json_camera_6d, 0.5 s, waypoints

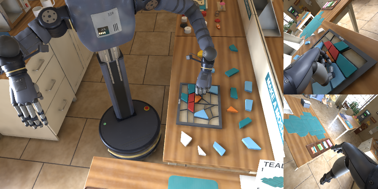R -339 51 748, 9 64 76, 36 69 -62, 96, tips 15 -12 123, 21 106 124, 4 106 125, -13 107 122, -28 104 102. L 319 -11 1228, 10 63 77, 34 -74 57, 0, tips 18 -36 106, 19 -58 108, 7 -43 74, -10 -40 66, -21 -39 60. Base. Camera 978, -9 -64 -76
{"right": {"position": [-0.339, 0.051, 0.748], "rotation": [0.928, -0.333, 0.165, 0.360, 0.695, -0.623], "gripper": 0.096, "thumb": [0.015, -0.012, 0.123], "index": [0.021, 0.106, 0.124], "middle": [0.004, 0.106, 0.125], "ring": [-0.013, 0.107, 0.122], "little": [-0.028, 0.104, 0.102]}, "left": {"position": [0.319, -0.011, 1.228], "rotation": [-0.934, -0.208, 0.291, 0.344, -0.745, 0.572], "gripper": 0.000, "thumb": [0.018, -0.036, 0.106], "index": [0.019, -0.058, 0.108], "middle": [0.007, -0.043, 0.074], "ring": [-0.010, -0.040, 0.066], "little": [-0.021, -0.039, 0.060]}, "base": [0.000, 0.000, 0.000]}

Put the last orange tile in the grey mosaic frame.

{"right": {"position": [-0.340, 0.051, 0.748], "rotation": [0.928, -0.333, 0.165, 0.360, 0.695, -0.623], "gripper": 0.096, "thumb": [0.015, -0.012, 0.123], "index": [0.021, 0.106, 0.124], "middle": [0.004, 0.106, 0.125], "ring": [-0.013, 0.107, 0.122], "little": [-0.028, 0.104, 0.102]}, "left": {"position": [0.313, -0.001, 1.218], "rotation": [-0.934, -0.208, 0.291, 0.344, -0.744, 0.573], "gripper": 0.000, "thumb": [0.018, -0.036, 0.106], "index": [0.019, -0.057, 0.107], "middle": [0.007, -0.043, 0.074], "ring": [-0.010, -0.040, 0.066], "little": [-0.021, -0.039, 0.060]}, "base": [0.000, 0.000, 0.000]}
